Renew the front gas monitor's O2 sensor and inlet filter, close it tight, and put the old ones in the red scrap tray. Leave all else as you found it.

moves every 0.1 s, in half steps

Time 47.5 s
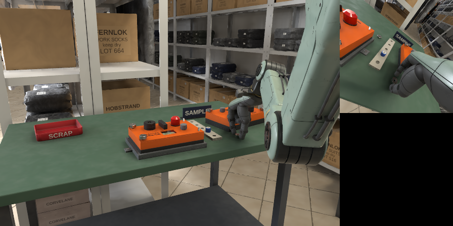C516 R562586484500600500469500595017t519531649i520581650m509553582r486550573e560548375

Rm499500503
Rr500499504
Rm500500503
Rm500500503
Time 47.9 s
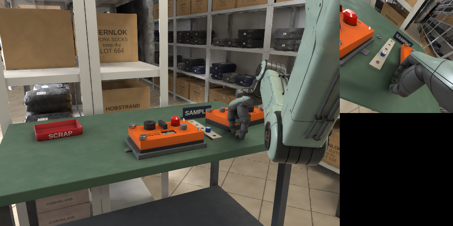C516 R562586484500600500469500595017t519531649i520582650m508552585r486549579e560548375

Rr500500501
Rm500500503
R500496500i500499500
R496478499m500500503
R486460492500502500500
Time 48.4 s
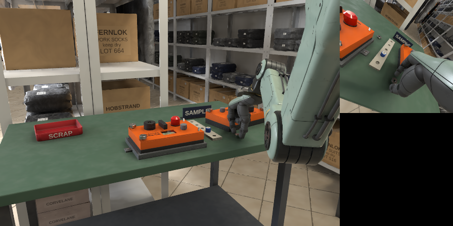C516 R562584484500600500469500595016t519531649i520581650m508552589r486549580e560548375

R457458479500508500500
R429466466500512500500
R415470460500512500500
R413472460498512499500
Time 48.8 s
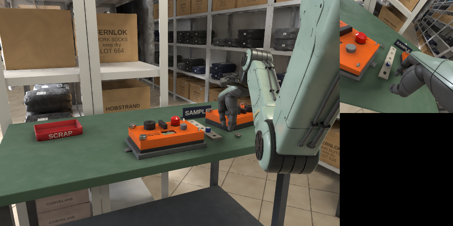C516 R548576477500600500476500597016t519531649i520581650m508552590r486549580e554551370

R417472459498512499500
R417472459500512500500
R416472461500512500500
R415472460497512501500
